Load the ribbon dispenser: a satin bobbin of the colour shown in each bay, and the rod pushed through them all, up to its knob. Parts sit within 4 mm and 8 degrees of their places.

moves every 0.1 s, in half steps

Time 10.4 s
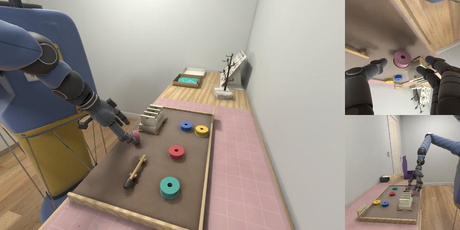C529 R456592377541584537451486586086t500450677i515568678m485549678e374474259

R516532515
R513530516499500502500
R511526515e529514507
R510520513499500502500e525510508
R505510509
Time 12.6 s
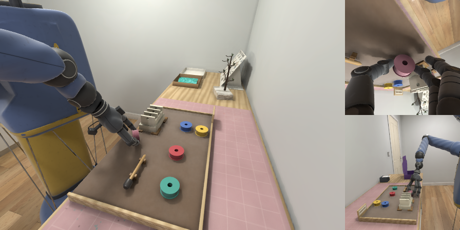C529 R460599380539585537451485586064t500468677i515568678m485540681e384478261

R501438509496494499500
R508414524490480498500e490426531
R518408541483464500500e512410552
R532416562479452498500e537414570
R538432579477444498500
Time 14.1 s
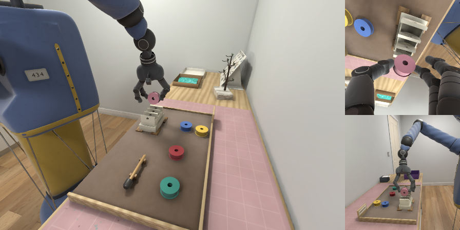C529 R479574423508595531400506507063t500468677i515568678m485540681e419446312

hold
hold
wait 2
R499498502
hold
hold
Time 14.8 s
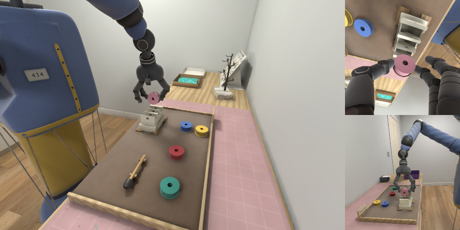C529 R479574423508595531400506507063t500468677i515568678m485540681e419446312

R503510499500496500500
R507522494e509514495
R505520498502498501500e509512499
R502512505e508510501
R500506511e509510504
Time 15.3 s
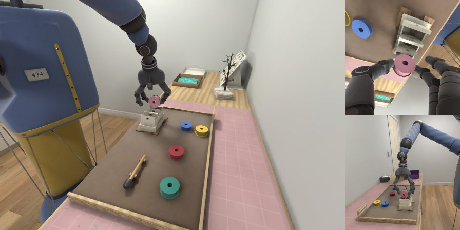C529 R480578422507594532400506505063t500468677i515568678m485540681e420448312

R500506511e510512502
R500506504505500498500
R498510499512500496500
R497516492519500495500
R496524488522500494500
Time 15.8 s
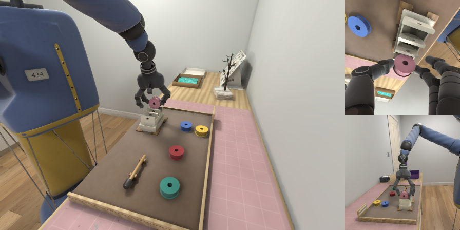C529 R480582423509591540400508506063t500468677i515568678m485540681e420455304

R499530491515500495500
R498532499508500497500
R498530506e508526490
R500524504
R499512502
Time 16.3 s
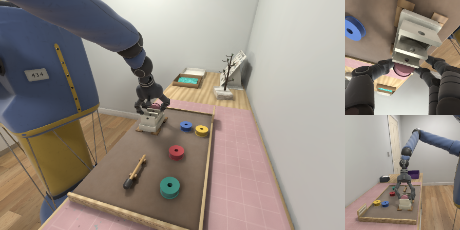C529 R480590422512587547401510506063t500468677i515568678m485540681e421465297

hold
hold
hold
Rt500486500m500508500
Rt500479501m500513500
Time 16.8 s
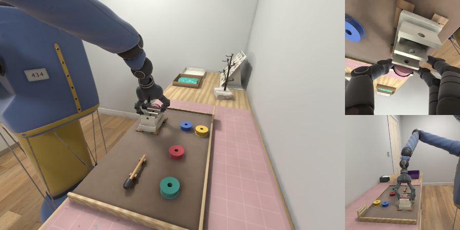C529 R480590422512587547401510506069t500464677i515568678m485542681e421465296

Rt500478501m500517500
Rt500482499m500512499
Rt500496499m500500498
Rt500503499m500495498
Rt500506500m500494498
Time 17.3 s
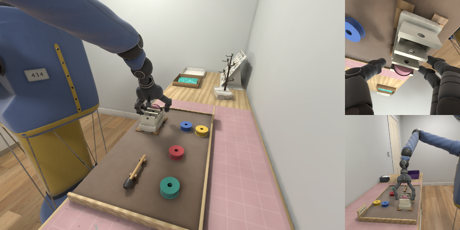C529 R480590422512587547401510506090t500447676i515568678m485551679e421465296

hold
hold
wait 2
R499472502499498497500
R501442498496496494500
R502420484487490484500e457426511
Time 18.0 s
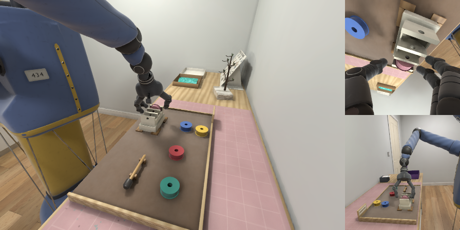C529 R480584421513588546401512505086t500450677i515568678m485549678e418461296

R504416463480484475500e440406515
R508444436472478468500e438418510
R513478413466474465500e447440505
R516504405462472466500e459454505
R515518407458472464500e471460512
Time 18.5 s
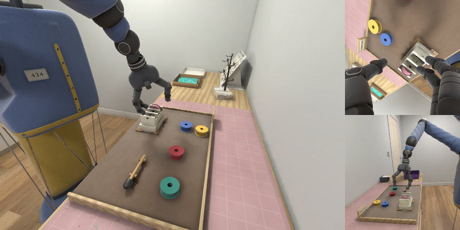C529 R483573401532591527411538477086t500450677i515568678m485549678e403441299

R511524412455470467500e483464521
R510524414450470470500e495470528
R512524414447472471500e505474536
R512526414446472473500e516480541
R510526414443474475500
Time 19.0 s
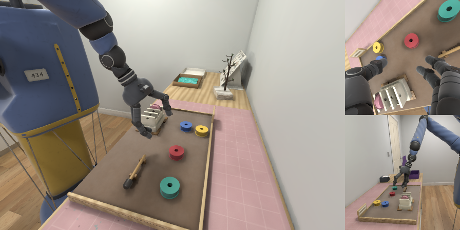C529 R488579375554584500436540435086t500450677i515568678m485549678e401433307

R511528412442476479500
R514530411442478484500
R512530408440480487500e555546509
R511532406442484490500e558588462
R512534404448488490500e551610436
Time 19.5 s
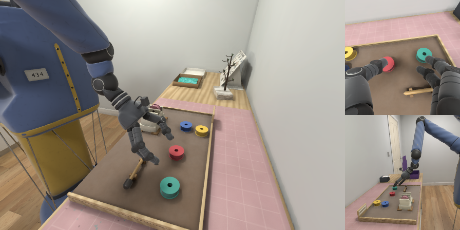C529 R491587349568568472458505410086t500450677i515568678m485549678e412441308

R512530410457490494500e532610429
R510526425467494496500e517588440
R508520447480498496500e501572442
R504512467e484568436
R502506484e486546454
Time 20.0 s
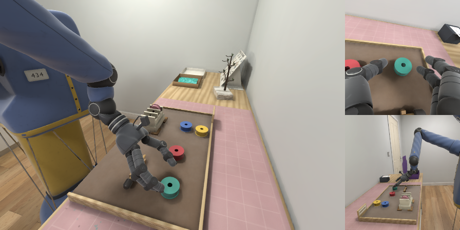C529 R494593330572558461463484408086t500450677i515568678m485549678e412463289

R500502494
hold
hold
hold
hold
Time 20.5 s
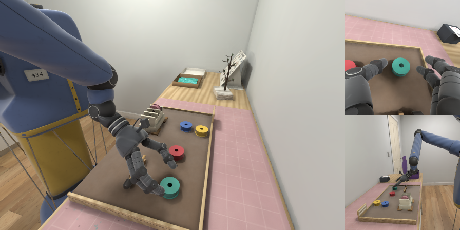C529 R494593329572557461463484409086t500450677i515568678m485549678e412465288

hold
hold
R504516501
R507536498
R508540497
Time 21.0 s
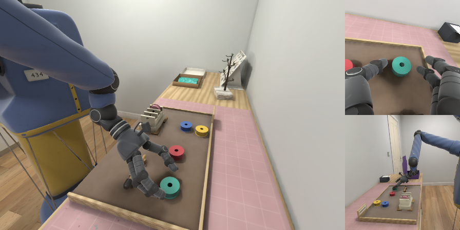C529 R495597328572558461463484409086t500450677i515568678m485549678e414469287

R506530496
R503514499
hold
Rt500501500
hold
Rt500499500m500490500
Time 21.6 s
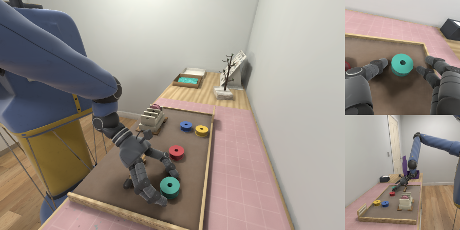C529 R496602327572557461463484409086t500450677i515568678m485549678e415473285

Rt500506500m500486500
Rt500520500m500486501
Rm500487500
Rm500487500
Rm500485498
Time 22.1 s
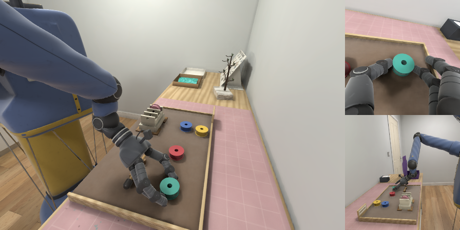C529 R496602327572557461463484409066t500464678i515568678m485537680e415473286

hold
hold
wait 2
R498468510503500499500
R496440520508502501500e468454498
R488426547523508502500
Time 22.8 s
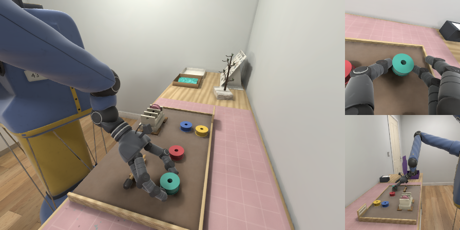C529 R496595329571559462462486408066t500463678i515568678m485536680e412467286

R482428574539512505500
R479440591551518507500
R480456595558522510500e459480479
R478464599561526515500
R479468597562528518500
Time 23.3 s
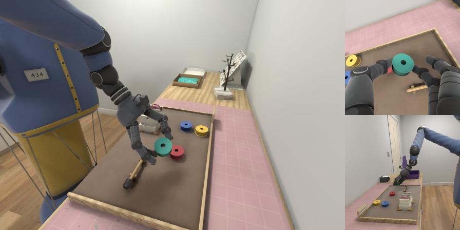C529 R490582353561577481445524420066t500463678i515568678m485536680e403457285

R480470595560530522500
R481470593559532525500e482518474
R481472593557534529500e492520482
R480474595554536532500
R480474595551536535500
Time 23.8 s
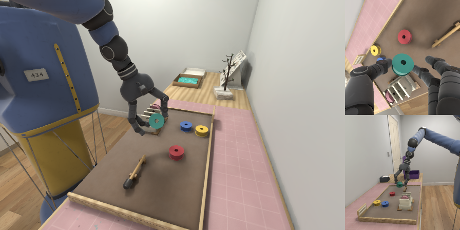C529 R484575379539591510416540463066t500463678i515568678m485536680e401460282

R480474600548536536500
R480476602541534538500
R479482603537532538500e538540506
R479500597530528533500e542546508
R481516581522520526500e544554509
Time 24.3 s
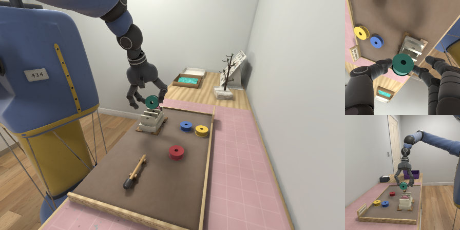C529 R477570406516593534401516504066t500463678i515568678m485536680e411469284

R490528552513512516500e533548502
R496532520506504507500e517538496
R498522506e506524491
hold
hold
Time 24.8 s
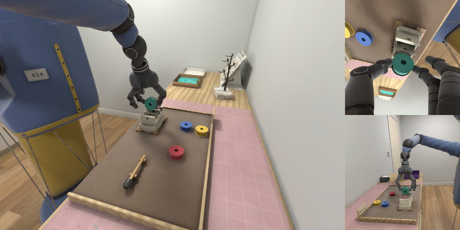C529 R476576412511591539401508509066t500463678i515568678m485536680e416476285

hold
hold
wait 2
R502508512
R505516519
R506514517
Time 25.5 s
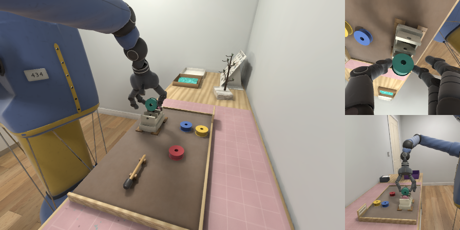C529 R476578414511592539401508509066t500463678i515568678m485536680e418477286

R505506510
R500506504507500498500
R496510499512500496500
R495518490517500494500
R497524490522500494500
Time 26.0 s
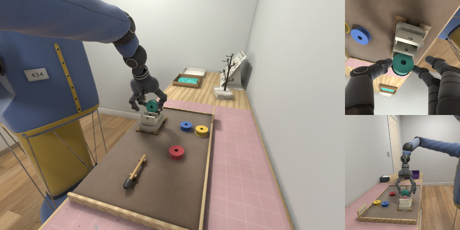C529 R476582415513588546401509510066t500463678i515568678m485536680e416485280

R498530493517500496500
R498532499508500497500
R500530504e496526488
R499524504
R499512502500500500500
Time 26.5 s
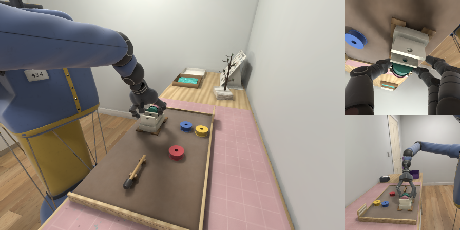C529 R476590414515583553401511510066t500463678i515568678m485536680e413496274

hold
hold
R499498502
Rt500486500m500512500
Rt500479499m500516500
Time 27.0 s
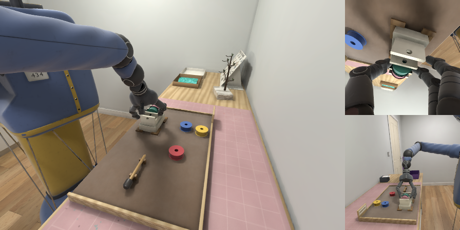C529 R476590414515583553401511510073t500458678i515568678m485538680e413497274

Rt500478499m500517500
Rt500487499m500512499
Rt500501499m500502498
Rt500507500m500498499
Rt500508500m500496499
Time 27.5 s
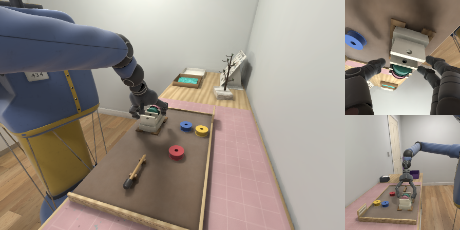C529 R476590414515583553401511510091t500446677i515568678m485551679e413497274

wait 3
Rt500501500
hold
hold
R499470504497498497500
R499438504494494489500
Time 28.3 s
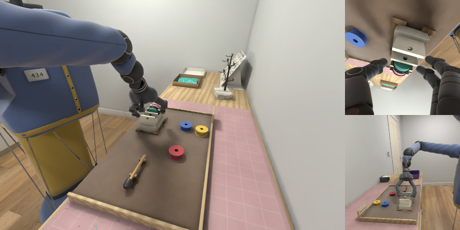C529 R476586414516584552401514509086t500450677i515568678m485549678e413495274

R499416504485484473500e482418514
R503408503475476460500
R518412503465470452500
R539430498460468450500
R556468494455466450500e513420559
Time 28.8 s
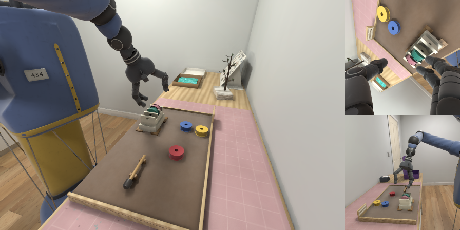C529 R483565413540585535417550475086t500450677i515568678m485549678e410468283

R566504490450466452500e530442566
R566526491447468455500e545458576
R560536494441470458500
R560540496438470461500
R560544496437472464500
